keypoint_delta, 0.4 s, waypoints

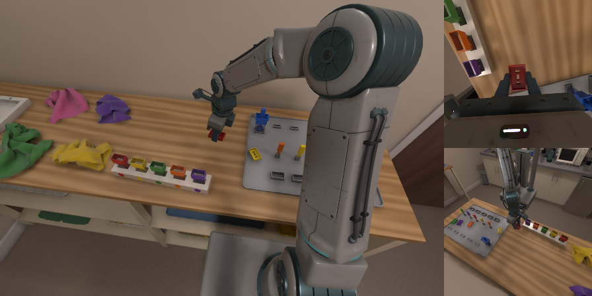R -18 561 495, -14 99 5, 35 0 94, 33. Base. Camera 1573, 0 79 61, 100 0 0

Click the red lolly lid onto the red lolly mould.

R351494478511499527485499466 B500500500
